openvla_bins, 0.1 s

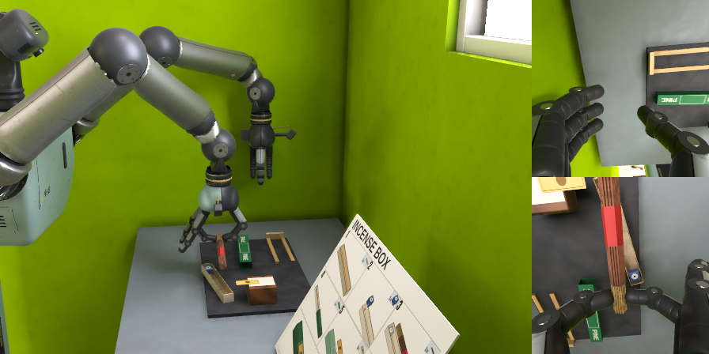R -108 151 1407, -2 94 34, -99 2 -13, 10, tips 0 -16 128, 23 85 143, 0 12 129, -23 83 143. L -14 -4 1685, 0 96 28, -1 28 -96, 39, tips 0 29 145, 23 -28 147, 0 -28 147, -23 -28 147. Base. Camera 637, 0 -96 -28

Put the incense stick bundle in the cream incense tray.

126 129 128 130 114 125 0 128 128 128 128 128 128 128 128 128 128 128 128 128 128 128 128 128 128 79 128 128 128 128 128 128 128 128 128 128 128 128 128 128 128
